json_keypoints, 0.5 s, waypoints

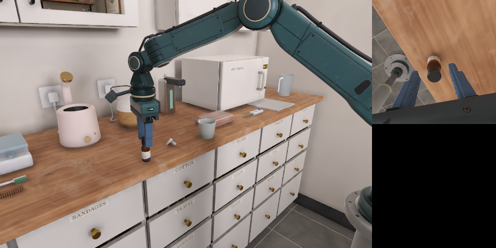R 534 -259 71, 2 -1 -100, 51 -86 2, 50. Camera 383 370 350, 5 -94 -34, -100 -5 0
{"arm": {"points": [532.3, -257.5, 191.4, 516.5, -228.9, 70.8, 552.3, -288.6, 72.1]}}

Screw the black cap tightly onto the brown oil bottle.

{"arm": {"points": [520.6, -251.6, 266.1, 505.0, -223.0, 145.5, 540.7, -282.7, 146.8]}}
